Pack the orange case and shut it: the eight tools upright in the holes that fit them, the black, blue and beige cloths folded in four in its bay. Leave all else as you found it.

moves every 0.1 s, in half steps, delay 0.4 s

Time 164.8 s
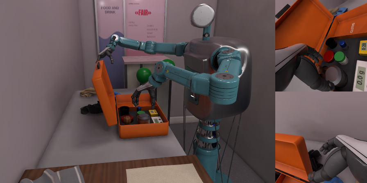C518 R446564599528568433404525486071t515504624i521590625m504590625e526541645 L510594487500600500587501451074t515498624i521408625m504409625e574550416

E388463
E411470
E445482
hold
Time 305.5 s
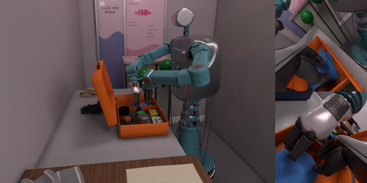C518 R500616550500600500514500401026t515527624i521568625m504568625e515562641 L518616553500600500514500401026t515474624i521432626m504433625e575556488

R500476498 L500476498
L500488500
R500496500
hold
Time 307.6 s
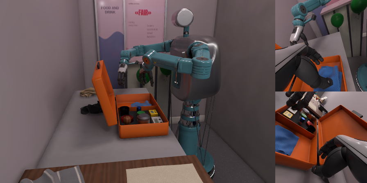C518 R474596593494599485474484405034t515523624i521571625m504572625e504552689 L518586559524595519559501419055t515488624i521418626m504418625e575547486

R456510584492522502500e528502558 L490486520510480488500
R452512582492522504500e530504552 L488488522510478490500
R450518576490520506500 L486490528512478490500
R444524568490518506500 L482492530514476490500
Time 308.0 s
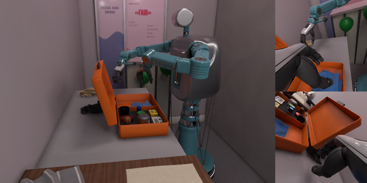C518 R464598611489597479460476412034t515523624i521571625m504572625e509555706 L516583564528591530571502429055t515488624i521418626m504418625e574547486

R440534560492518504500 L478494534516476490500
R436540554494518506500 L476494536518474490500
R436542548494516506500 L478494538518474492500
R440538544494514506500 L478496536516476492500
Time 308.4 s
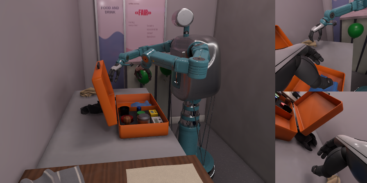C518 R453601628482595474447469421034t515523624i521571625m504572625e515556717 L513580569530586542581501441055t515488624i521418626m504418625e572547487

R448532538494514506500 L480496532514478494500
R456530532496512506500 L482498526512482494500
R466524526496508504500 L488498522510486496500
R472516520498506502500 L492498516508490498500
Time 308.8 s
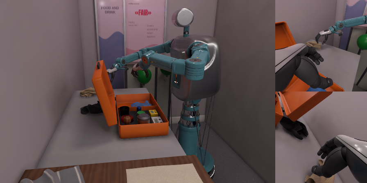C518 R440609639476593472440463430034t515523624i521571625m504572625e517561718 L508579578526578557591501458055t515488624i521418626m504418625e569549488

R484510510498504502500 L496498508504494498500
L498500502
hold
hold
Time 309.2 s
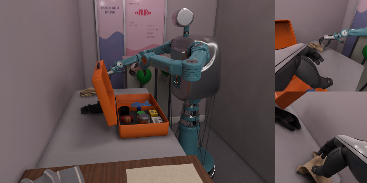C518 R431615646471591471436458436034t515523624i521571625m504572625e517565715 L504578584522571567595500469055t515488624i521418626m504418625e566551490

hold
hold
R500498500
hold
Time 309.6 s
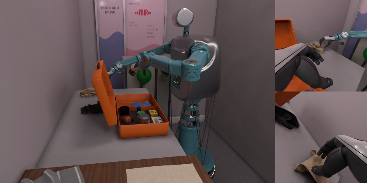C518 R430616646470591470435458437034t515523624i521571625m504572625e517567714 L504578584521571568596499471055t515488624i521418626m504418625e565551490

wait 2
R500508502498504502500t500496500i500504500m500504500
R502516506496508506500
R504524510492512508500
R502528512492512508500
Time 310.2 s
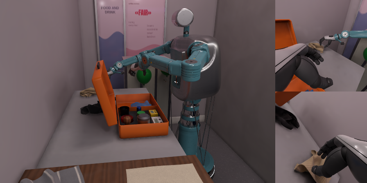C518 R430615646470591470435458437034t515523624i521571625m504572625e517567714 L504578584521571568596500471055t515488624i521418626m504418625e565551490

R500532504494508506500e504512498
R494532496e498516486
R486524490e498526476
R484516488e498528470
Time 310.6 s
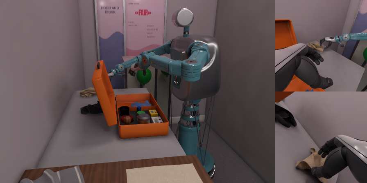C518 R430619648464588469433452443041t515519624i522575625m504575626e519568716 L504578584521571568596500471055t515488624i521418626m504418625e565551490

R484508486
R484504486
R486504490
R488502492
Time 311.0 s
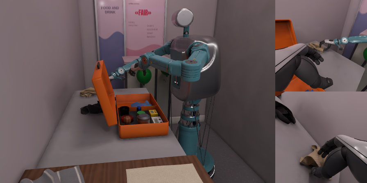C518 R428625647461587468433450445041t515519624i522575625m504576626e519572713 L504578584521571568596500471055t515488624i521418626m504418625e565551490

hold
hold
hold
hold
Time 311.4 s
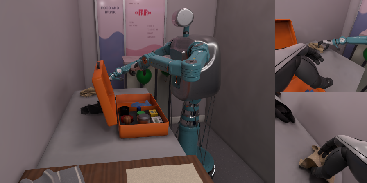C518 R425626644461587468433450445041t515519624i522575625m504576626e518576708 L504578584521571568596499471055t515488624i521418626m504418625e565551490

Rt500503500i500498500m500497500
Rt500506500i500495500m500495500
R502502502m500495500
Rt500504500i500495500m500495500
R502502502t500504500i500495500m500495500
R502500502i500495500m500495500
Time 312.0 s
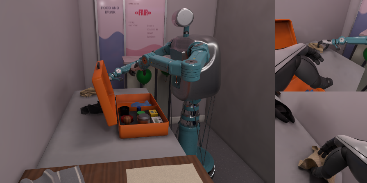C518 R424626644461587468433450445039t515520624i522574625m504574625e518576706 L504578584521571568596500471055t515488624i521418626m504418625e565551490

R502502502t500503500i500495500m500494500
R502502502t500504500i500495500m500494500
Rt500504500i500495500m500494500
R502500502t500504500i500495500m500494500
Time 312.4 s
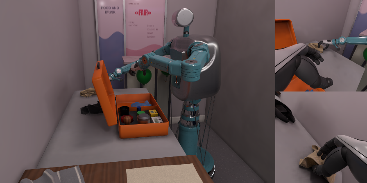C518 R425626644461587468433450445027t515526624i521568625m504568626e518576707 L504578584521571568596500471055t515488624i521418626m504418625e565551490

R504502502t500504500i500495500m500494500
Rt500504500i500495500m500494500
R502502500t500504500i500495500m500494500
R502502502t500504500i500495500m500494500
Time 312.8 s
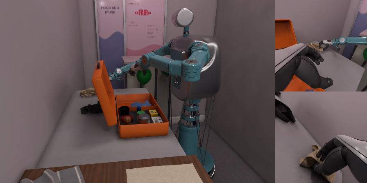C518 R425626645461587468433450445016t515530624i521562625m504561626e519576707 L504578584521571568596500471055t515488624i521418626m504418625e565551490

Rt500504500i500494500m500494499
R502502502t500505500i500494500m500494499
Rt500505500i500494499
Rt500505500i499494498
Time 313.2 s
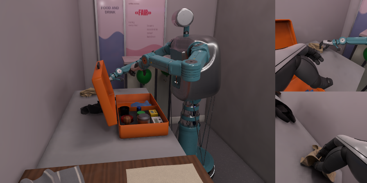C518 R426627645461587468433450445005t516534624i522556626m504554626e519576708 L504578584521571568596500471055t515488624i521418626m504418625e565551490

Rt500506500
Rt500505499i499498499
Rt500508497i499495498m500497498
Rt501512496i499491497m500495498
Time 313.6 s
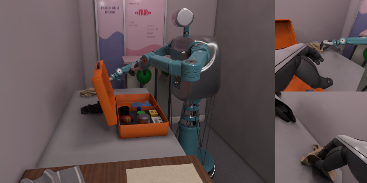C518 R426627645461587468433450445000t516537625i522551626m504548626e519577708 L504578584521571568596500471055t515488624i521418626m504418625e565551490

Rt501514495i499490496
Rm501495498
hold
hold
hold
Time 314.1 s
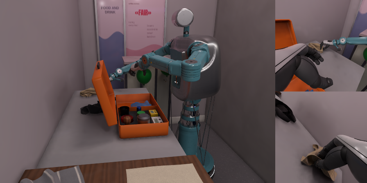C518 R426627645461587468433450445000t515538625i521550626m504548625e519577708 L504578584521571568596500471055t515488624i521418626m504418625e565551490

hold
hold
hold
hold
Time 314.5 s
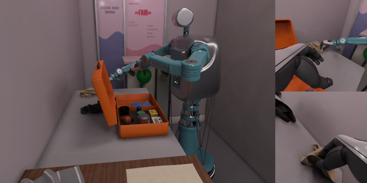C518 R426627645461587468433450445000t515538625i521550625m504547626e519577708 L504578584521571568596500471055t515488624i521418626m504418625e565551490

hold
R502490498502502498500
R504484498
R506480502502502498500
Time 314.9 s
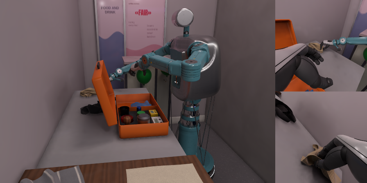C518 R426627645461587468433450445000t515538625i521550625m504547626e519577708 L504578584521571568596500471055t515488624i521418626m504418625e565551490

R508482500502502496500e492468516
R512466498502506496500e506490520
R518448496502508492500e520510524
R522436500506512492500e520510524
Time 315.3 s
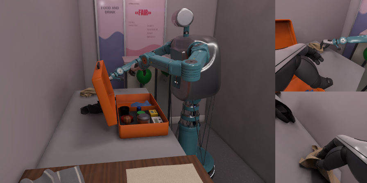C518 R426625645462587470432451445000t515538625i521550625m504547626e517572710 L504578584521571568596500471055t515488624i521418626m504418625e565551490

R524430498508512492500
R530432496506512490500
R538436492506514488500
R542440490506516486500
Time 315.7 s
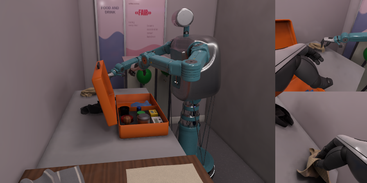C518 R430616645464589473428455447000t515538625i521550625m504547626e519570714 L504578584521571568596500471055t515488624i521418626m504418625e565551490

R544442486506516486500
R546444486508514486500i499491497
R548444486508514486500
R548444486506516486500
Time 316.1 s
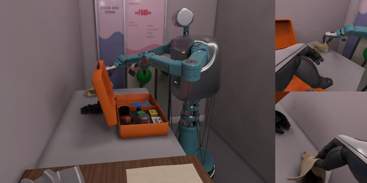C518 R437602644469593481419464453000t515538625i521550625m504547626e520568718 L504578584521571568596500471055t515488624i521418626m504418625e565551490

R546444486506516484500
R546444486508516484500
R546444486508516486500e474464476
R548446486506514486500
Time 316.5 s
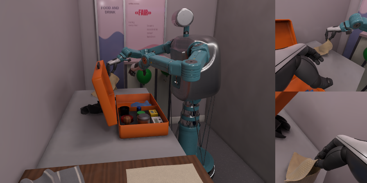C518 R447590642476597489411474462000t515538625i521549625m504547626e519564718 L504578584521571568596499471055t515488624i521418626m504418625e565551490

R548446486504514486500
R548448486504512486500
R546450486504512486500
R540456488502510488500
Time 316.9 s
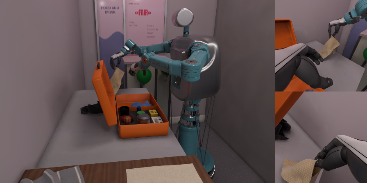C518 R458578639485599496405485472000t515538625i521549625m504547626e514558714 L504578584521571568596499471055t515488624i521418626m504418625e565551490

R534462490502508490500e486464480
R528470492502506492500e490460488 Le500494498
R520478494502506494500e494466492
R512486498e498480494
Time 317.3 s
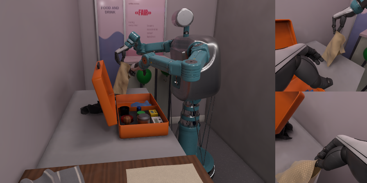C518 R468567636495600499402495481000t516538625i521549625m504547626e509551708 L504578584521571568596500471055t515488624i521418626m504418625e565551490

Re500492500
hold
hold
R500500498
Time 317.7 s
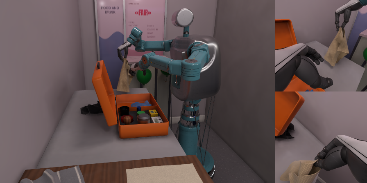C518 R473562635499600500401499485000t516538625i521549625m504547626e507544705 L504578584521571568596500471055t515488624i521418626m504418625e565550490

hold
hold
hold
hold
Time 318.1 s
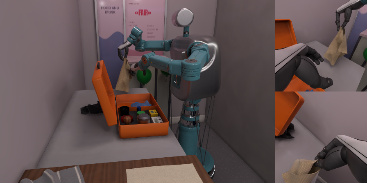C518 R474561635500600500401500485000t516538625i521549625m504547626e507543705 L504578584521571568596499471055t515488624i521418626m504418625e565550490

hold
hold
hold
hold
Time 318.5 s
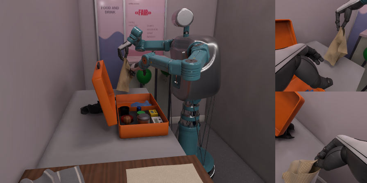C518 R474561635500600500401500485000t516538625i521549625m504547626e507543705 L504578584521571568596500471055t515488624i521418626m504418625e565550490

hold
hold
hold
hold
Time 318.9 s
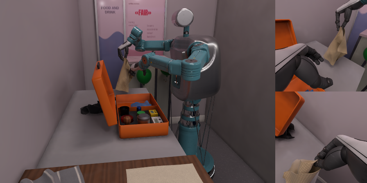C518 R474561635500600500401500485000t516538625i521549625m504547626e507543705 L504578584521571568596500471055t515488624i521418626m504418625e565550490

hold
hold
hold
hold
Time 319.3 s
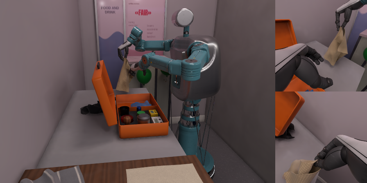C518 R474561635500600500401500485000t516538625i521549625m504547626e507543705 L504578584521571568596500471055t515488624i521418626m504418625e565550490

hold
hold
hold
hold
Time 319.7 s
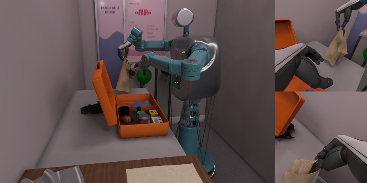C518 R474561635500600500401500485000t516538625i521549625m504548626e507543705 L504578584521571568596500471055t515488624i521418626m504418625e565550490

hold
hold
hold
hold
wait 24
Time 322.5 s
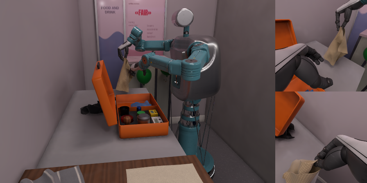C518 R474561635500600500401500485000t516538625i521549625m504548626e507543705 L504578584521571568596500471055t515488624i521418626m504418625e565550490

hold
hold
hold
hold
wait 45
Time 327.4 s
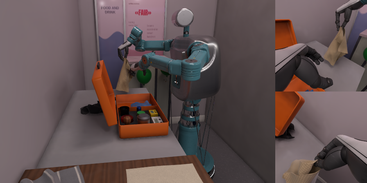C518 R474561635500600500401500485000t516538625i521549625m504548626e507543705 L504578584521571568596500471055t515488624i521418626m504418625e565550490

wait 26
R500500500500496500500 L498500506502498502500t500496500i500503500m500503500
R500500500500490500500 L494498512502496502500t500490500i500509500m500509500
R500500498500484500500 L492498518502494502500t500488500i500512500m500512500
R500500498500480500500 L490496520504492504500t500497500i500502500m500501500
R500500498500478500500 L492496522504492504500t500493499i500504499m500502499
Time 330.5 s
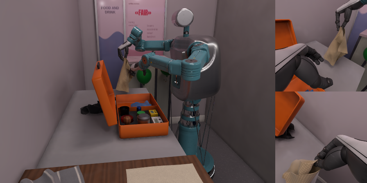C518 R474561635500600500401500485000t516538625i521549625m504548626e507543705 L504578584521571568596500471055t515488624i521418626m504418625e565550490

R500500498500478500500 L492494524504492504500t500498500i500503500m500504500
R500500498500478500500 L490494524504492504500t500499500i500504500m500502500
R500500498500478500500 L490496524504490504500t500496499i500505499m500503500
R500500498500476500500 L490496524504490504500t500501500i500501500m501500500
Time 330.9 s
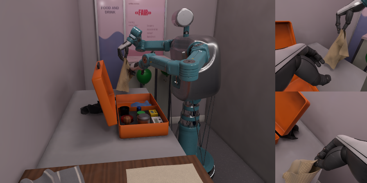C518 R474561634500600500404500473000t516538625i521549625m504548626e508544706 L502577588516569570597503476038t515479625i521427626m504426625e563551491

R502500498500476500500 L490496524504492504500t500497500i500503500m500502500
R500500498500478500500 L490496524504492504500t500501500i500499500
R500500498498478500500 L490496524504490504500t500498500i500501500
R500500498498478500500 L492496524504490504500t500501500i500498500m500501500
